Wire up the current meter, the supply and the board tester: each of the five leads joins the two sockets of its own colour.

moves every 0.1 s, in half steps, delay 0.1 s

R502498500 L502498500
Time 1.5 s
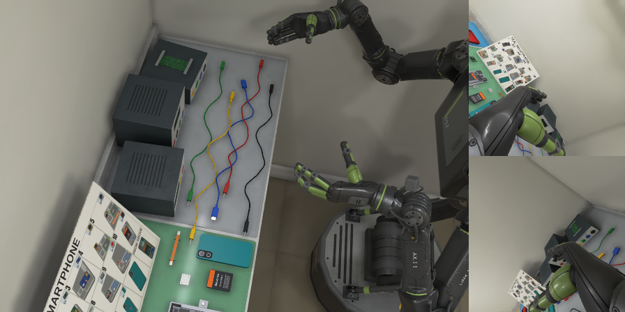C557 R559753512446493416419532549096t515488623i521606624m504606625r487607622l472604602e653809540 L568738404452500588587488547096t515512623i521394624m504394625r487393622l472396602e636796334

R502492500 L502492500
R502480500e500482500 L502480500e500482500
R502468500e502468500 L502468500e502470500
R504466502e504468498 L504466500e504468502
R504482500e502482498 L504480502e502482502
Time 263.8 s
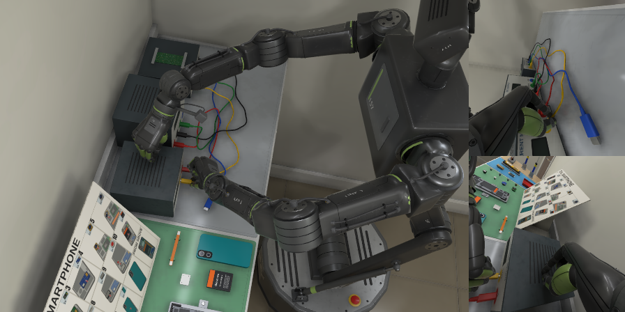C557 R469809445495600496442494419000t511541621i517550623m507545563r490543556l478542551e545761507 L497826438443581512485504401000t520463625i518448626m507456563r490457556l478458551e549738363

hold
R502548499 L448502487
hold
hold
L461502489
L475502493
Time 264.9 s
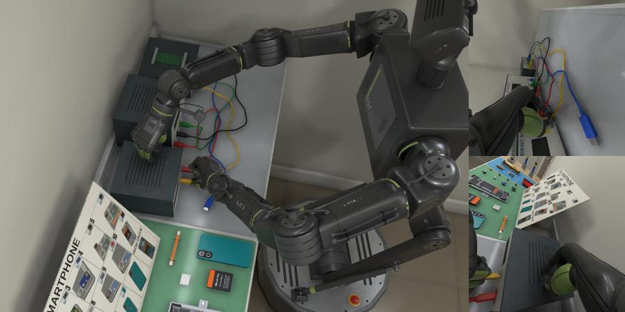C557 R469809445496600496442494419000t512540621i517550623m507545563r490543556l478542551e545761508 L498826438441580510487503401000t517463625i516446626m507456565r490458558l478459552e552742358

R504544499 Lt498508499i499488499m499499507r500502508
Lt498508500i499489499m500500506r500501505
Lt499504500i499496500m500501504r500499503l500500502
Lt499501500r500500502
Lt500499500r500500501
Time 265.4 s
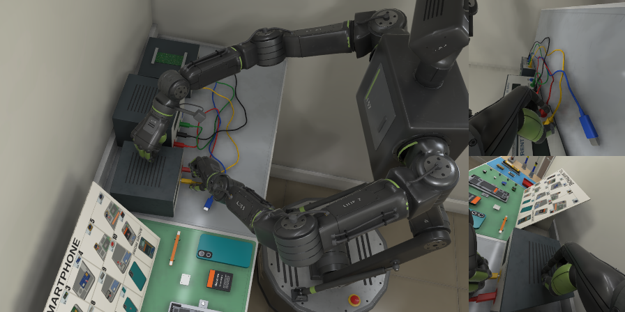C557 R469809445496600496442494419000t512540621i517550623m507545563r490543556l478542551e545761508 L498826438441580510487503401011t515472624i515435625m506457574r490460566l478460557e552743358

L501504497l500500502
L505504496
hold
Ll501501501
hold
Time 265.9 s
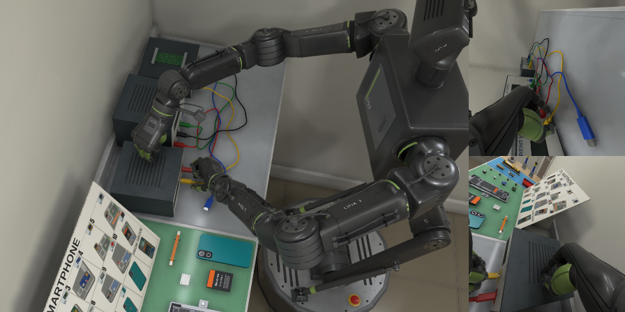C557 R469809445496600496442494419000t512540621i517550623m507545563r490543556l478542551e545761508 L499827438441580510487503401010t515471624i515435626m506457574r490460566l479461560e553744357

L497502499
Li500502500
L501504496t501495499i501506499m500500499r500500499l500500499
L505506494t500496500i501505500m500499500r500499500l500501500
L505506496t500496500i501505500m500499500r500499500l500500501
Li500504500m500500501r500500501l500500501
Lt500497500i500505500
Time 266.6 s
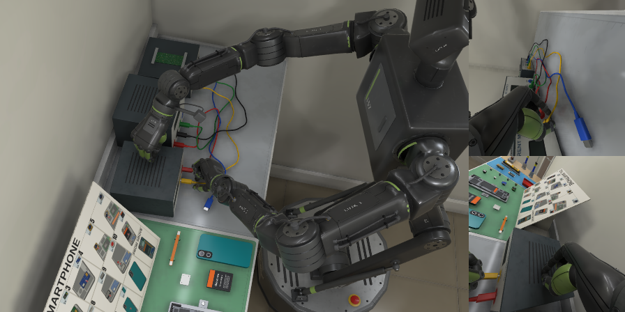C557 R469809445496600496442494419000t512540621i517550623m507545563r490543556l478542551e545761508 L500828437441580510487503401003t515467624i516441626m506456574r490459566l479461560e553745355

L495502497t500496500i500505500
Li501505500
Lt500496500i501505500
Lt499496500i500502500
Lt500497499i501505498m500500499r500500499l500500499
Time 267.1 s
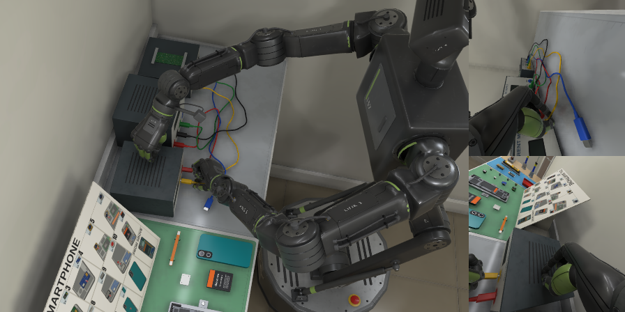C557 R469809445496600496442494419000t512540621i517550623m507545563r490543556l478542551e545761508 L500828437441580510487503401000t515463625i517446626m506456575r490460567l479461560e553745355

Lt500494498i501508497m500500497r500500497l500500498
Ll501500497
Lt500492498i501506498m500500497r500500497
Lm500500497r500500497l501499498
Lm500500497l500499498
hold
Lt500491498r500499499
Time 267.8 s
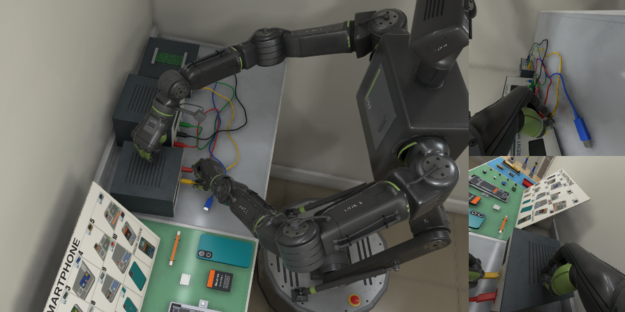C557 R469809445496600496442494419000t512540621i517550623m507545563r490543556l478542551e545761508 L500828437441580510487503401000t516464625i517449625m506456569r490459561l479460555e553745355

hold
Lm500500499
Lt500495498i500502499m500500501r500500501
Lt500500499i499495500m500500503r500500502l500500502
Lt499503499i498490500m500500506l500502503
Lt499503500i498489500r500500502
Li499490499r500500502l500500502
Lt500502500i500495499
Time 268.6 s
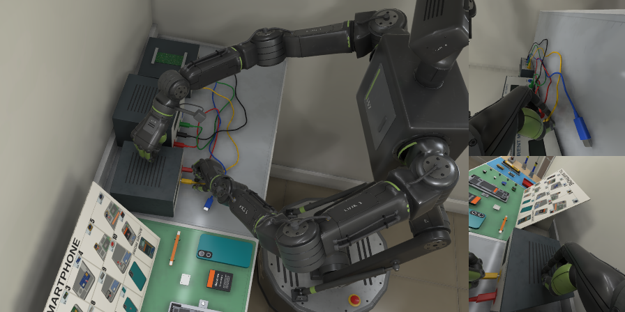C557 R469809445496600496442494419000t512540621i517550623m507545563r490543556l478542551e545761508 L500828437441580510487503401004t515467625i516440625m506456574r491459564l479462558e553745355

Li500499500r499500502l500499501
Lt500502499i499499500
L497498499t500502500
Lt500495500i500504500
L497500499t500496500
Lt500495500
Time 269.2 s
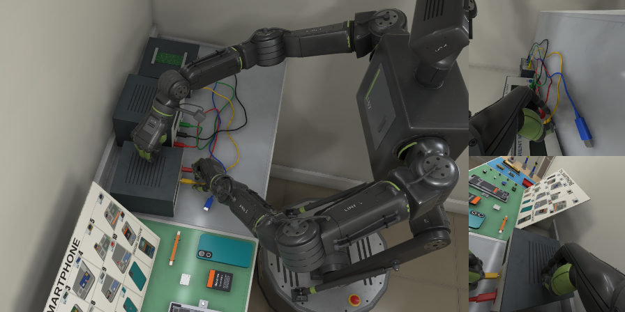C557 R469809445496600496442494419000t512540621i517550623m507545563r490543556l478542551e545761508 L500827437441580510487503401004t515467624i515439625m506456575r490459566l478461559e553745355

Lt500496500i500505500
Lt500496500i500504500
Lt500496500i500505500
Lt500501500i501505500
Lt501496499i501504499m500500499
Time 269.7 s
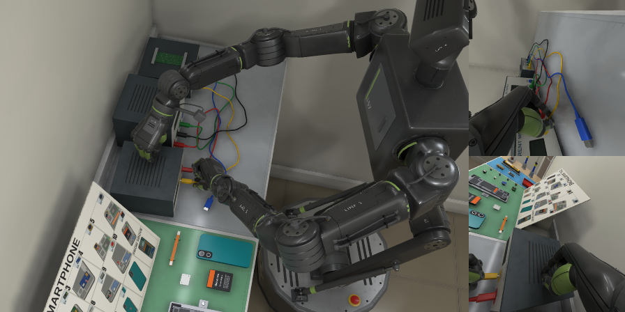C557 R469809445496600496442494419000t512540621i517550623m507545563r490543556l478542551e545761508 L500827437441580510487503401000t515463625i516444626m506456575r490459566l478461559e553745355

Lt501490497i502509497m500500497r500500498l501500498
Lt501488496i502510496r500500497
Lm500500497l501500497
L497500499t500490497m500500497r500500497
Lm500500497r500500497l501500498
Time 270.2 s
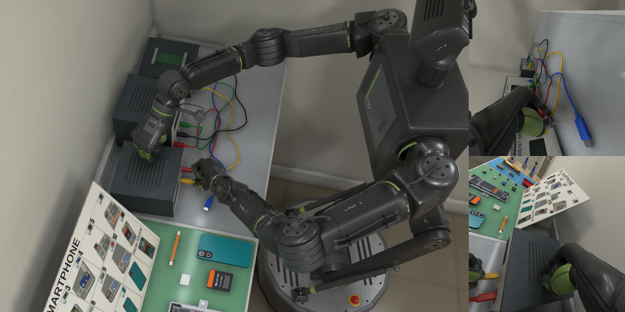C557 R469809445496600496442494419000t512540621i517550623m507545563r490543556l478542551e545761508 L500827437441580510487503401000t516462624i517446626m506456571r490459563l479461557e553745355

Lm500500497l501500498
Lm500500497r500500497l500500498
hold
Lm500500497r500499497l500500498
Lr500500498
Lt500494498i500506498m500500501r500500501l501500500
Lt500501499i499498499m500500506r500502503l501500503
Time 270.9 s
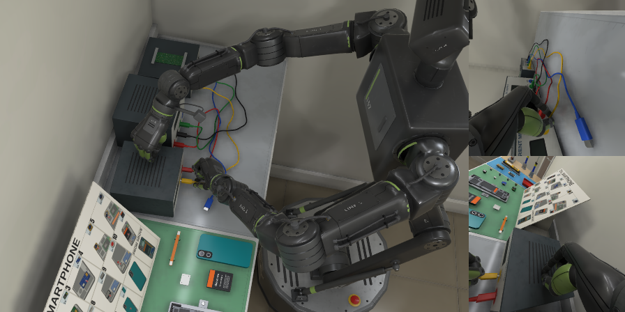C557 R469809445496600496442494419000t512540621i517550623m507545563r490543556l478542551e545761508 L500827437441580510487503401000t515462624i517446626m506456565r490460558l479461553e553745355

Lt500506500i499494500r500500506l500501504
Lt500506500i499493499r500500505
Lt500506500i499494500m500500502
Lt499502500i499497500m500500502r500500502l501500502
Lm500500502r500500502
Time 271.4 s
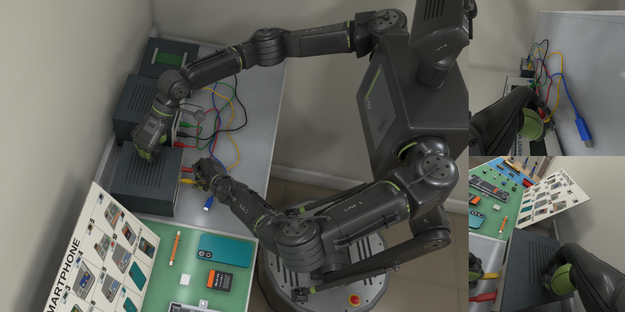C557 R469809445496600496442494419000t512540621i517550623m507545563r490543556l478542551e545761508 L500827437441580510487503401006t515468624i515438625m506456573r490460565l479462558e553745355

Lt500501500i500499500m500500502
L497500497i500499500l500500501
Lt501495500i501505500
Lt500495500i500504500
L497500499i500505500l500499501
Lt500496500i501505500
Lt500496500i501505500
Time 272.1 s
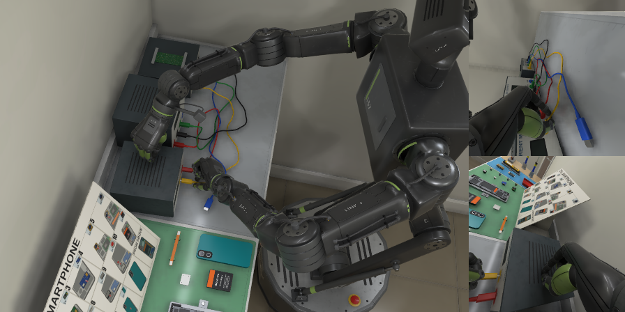C557 R469809445496600496442494419000t512540621i517550623m507545563r490543556l478542551e545761508 L500827437441580510487503401000t515464624i516443626m506456574r490460566l479461560e553744355

Lt500496500i501505500
Lt500499500
Lt501494498i501507498m500500499r500500499l500500499
Lt501489497i502511496m500500497r500500497l501500497
hold
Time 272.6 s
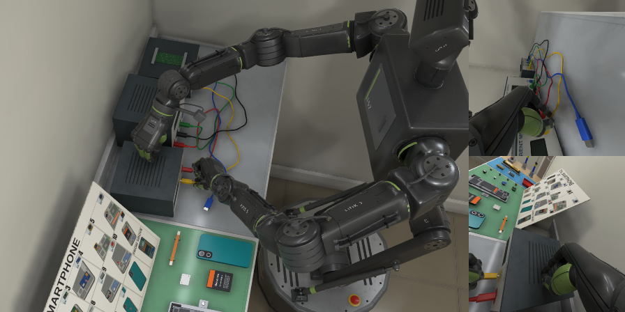C557 R469809445496600496442494419000t512540621i517550623m507545563r490543556l478542551e545761508 L500827437441580510487503401000t516462625i517446626m506456573r490460565l479461559e553744355

Lm500500497r500500497
Lm500500497r500500497l501500497
Li501511496m500500497
Lm500500497r500500497
Lm500500497r500500497l500500498
hold
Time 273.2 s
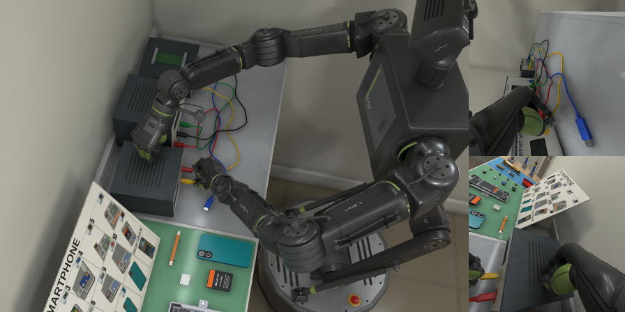C557 R469809445496600496442494419000t512540621i517550623m507545563r490543556l478542551e545761508 L500827437441580510487503401000t516461625i517446626m506456567r490460559l479460554e553744355

Lm500500497r500499497l500500498
hold
L493502498m500500497l500499498
L489502499
L482502497m500499498r499499499
L476500497
L467498496r499498499l500499499
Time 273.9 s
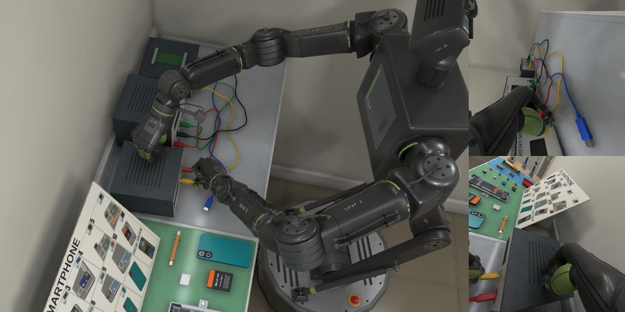C557 R469809445496600496442494419000t511540621i517550623m507545563r490543556l478542551e545761508 L500827437441580510487503401000t516461625i517446626m506455563r490459557l479460551e552743357

L463498495
R504544499 L461498496
L460498494
L462500491
L462500491
